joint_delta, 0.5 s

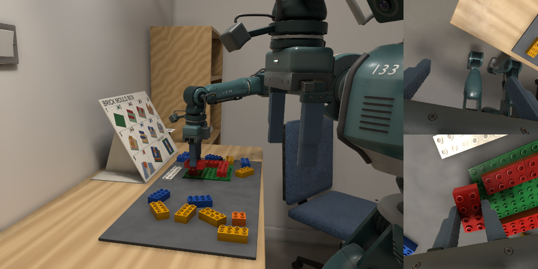R joints 88 70 -95 102 -92 84 55, 437 -371 74, 0 0 -100, -38 -92 0, 30. L joints 127 58 -101 120 117 -98 62, 350 226 271, 0 0 -100, 0 -100 0, 110. Torso joints 327. Base. Camera 499 632 368, -8 -98 -20, -100 8 2

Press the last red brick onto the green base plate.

R485602499562489487376470 B500500500
